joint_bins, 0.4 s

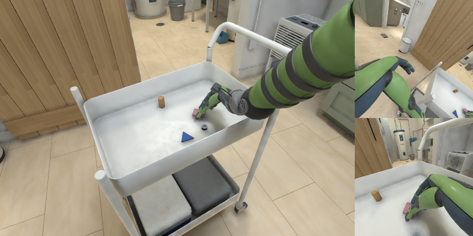R joints -20 62 -26 91 11 -22 45, 829 -119 708, 42 45 -79, 80 -60 8, 15, tips 16 17 147, 15 60 143, 6 36 73. L joints -19 -2 -35 146 -4 -20 50, 521 297 920, 53 -58 -61, -63 -76 18, 118, tips 15 27 141, 23 -110 144, 6 -110 144. Torso joints 349. Camera 368 115 1171, 69 -22 -69, -35 -93 -5

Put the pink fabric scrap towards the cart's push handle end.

145 126 136 119 115 133 127 4 128 124 127 128 132 130 128 128 126 128 128 128 128 128 128 128 255 128 128 128 128 128 128 128 128 128 128
